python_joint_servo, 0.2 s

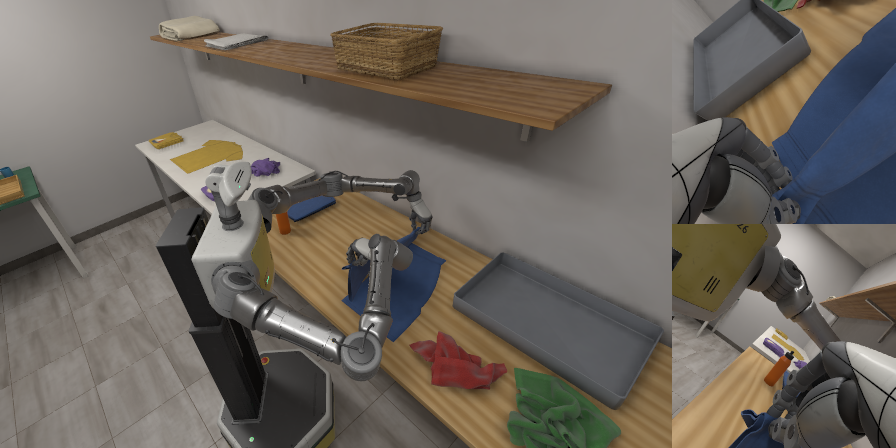R joints 67 42 -49 113 133 -66 -54, 434 43 236, -29 35 -89, -57 68 46, 0, tips 18 49 133, 27 62 136, 7 61 136, -11 55 132. L joints 55 57 -42 83 81 -76 -17, 718 359 115, -15 17 -97, -65 72 23, 2, tips 18 -44 133, 23 -62 135, 7 -62 135, -11 -57 131. Torso joints 694. Base. Camera 439 -959 1131, -5 81 -58, 100 -1 -9
right.servo_j([1.164, 0.731, -0.862, 1.971, 2.321, -1.155, -0.940])
right.gripper.move(0.000)
right.move_thumb(0.018, 0.049, 0.133)
right.move_index(0.027, 0.062, 0.136)
right.move_middle(0.007, 0.061, 0.136)
right.move_ring(-0.011, 0.055, 0.132)
left.servo_j([0.955, 0.986, -0.736, 1.451, 1.417, -1.327, -0.300])
left.gripper.move(0.002)
left.move_thumb(0.018, -0.044, 0.133)
left.move_index(0.023, -0.062, 0.135)
left.move_middle(0.007, -0.062, 0.135)
left.move_ring(-0.011, -0.057, 0.131)
torso.move(0.694)
base.move(0.000, 0.000, 0.000)

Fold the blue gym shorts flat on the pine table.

right.servo_j([1.120, 0.750, -0.837, 1.904, 2.358, -1.227, -1.016])
right.move_thumb(0.021, 0.074, 0.120)
right.move_index(0.022, 0.042, 0.128)
right.move_middle(0.006, 0.051, 0.130)
right.move_ring(-0.011, 0.054, 0.132)
left.servo_j([0.984, 0.949, -0.764, 1.414, 1.393, -1.341, -0.293])
left.gripper.move(0.000)
left.move_thumb(0.021, -0.071, 0.120)
left.move_index(0.022, -0.045, 0.128)
left.move_middle(0.006, -0.054, 0.131)
torso.move(0.693)
